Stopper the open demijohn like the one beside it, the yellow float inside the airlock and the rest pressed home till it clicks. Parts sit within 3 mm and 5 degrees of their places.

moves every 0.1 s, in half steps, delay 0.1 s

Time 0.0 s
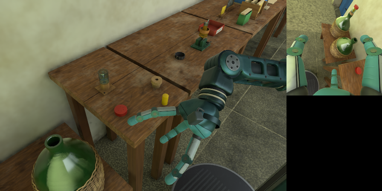C544 R512602312425562476469499595148t500416653i573542653m427542653e615573353

hold
R494496513499506498500t500506500i495497500m505497500
R484490531498516494500t500512500i490494500m510494500
R473482553497526492500i490494500m510494500
R467480566495534491500t500509500i491495500m509495500
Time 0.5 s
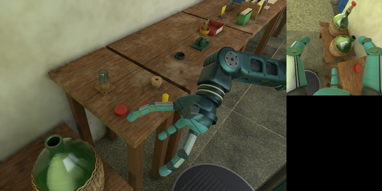C544 R509600318425564483478501598131t500426653i564537653m436537653e614573352

R464478571494538489500t500506500i491495500m509495500
R463478573492538490500t500505500i491495500m509495500
R463478573492538490500t500505500i491495500m509495500
R463480573492536490500t500507500i491495500m509495500
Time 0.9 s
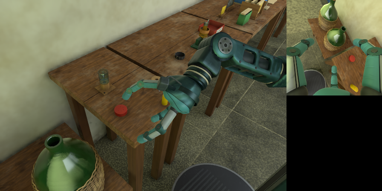C544 R502596333427569499505508600111t500433653i554531653m446531653e609574350

R463482573490536491500t500508500i491495500m510495500
R463484573490536491500t500508500i490494500m510494500
R463484573488536491500t500508500i490494500m510494500
R461484574488536491500t500508500i491495500m509495500
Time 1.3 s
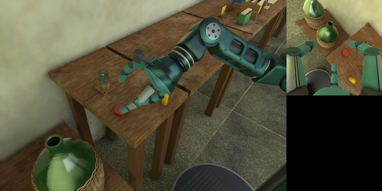C544 R494593349434574511531514594088t500443653i543525653m457525653e600574350

R463486573488536491500t500508500i496497500m504497500
R462486571488536490500t500508500i496498500m504498500
R463486573486536490500t500510500
R463486573484536491500t500512498i482490495m518490495
